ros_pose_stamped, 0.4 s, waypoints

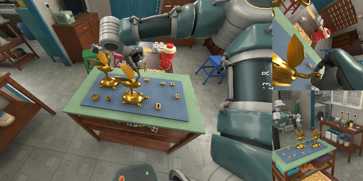R 535 -91 284, -12 -33 -93, 93 -37 1, 6, tips 15 32 124, 15 62 126, 7 45 63, -10 43 56, -22 42 51. Base. Camera 130 -16 586, 64 -11 -76, -18 -98 0
pose: {position: {x: 0.5351, y: -0.0908, z: 0.2840}, orientation: {x: 0.815, y: 0.550, z: -0.148, w: 0.105}}
gripper: {position: 0.0060}
thumb: {thumb_x: 0.0152, thumb_y: 0.0325, thumb_z: 0.1244}
index: {index_x: 0.0154, index_y: 0.0623, index_z: 0.1256}
middle: {middle_x: 0.0066, middle_y: 0.0448, middle_z: 0.0630}
ring: {ring_x: -0.0103, ring_y: 0.0428, ring_z: 0.0562}
little: {little_x: -0.0219, little_y: 0.0415, little_z: 0.0512}
base: {forward: 0.0000, left: 0.0000, turn_left: 0.000}

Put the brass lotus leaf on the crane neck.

pose: {position: {x: 0.5351, y: -0.0908, z: 0.2842}, orientation: {x: 0.815, y: 0.550, z: -0.147, w: 0.105}}
gripper: {position: 0.0400}
thumb: {thumb_x: 0.0150, thumb_y: 0.0086, thumb_z: 0.1244}
index: {index_x: 0.0151, index_y: 0.0857, index_z: 0.1256}
middle: {middle_x: 0.0066, middle_y: 0.0432, middle_z: 0.0725}
ring: {ring_x: -0.0103, ring_y: 0.0412, ring_z: 0.0619}
little: {little_x: -0.0214, little_y: 0.0400, little_z: 0.0557}
base: {forward: -0.0001, left: 0.0001, turn_left: 0.000}
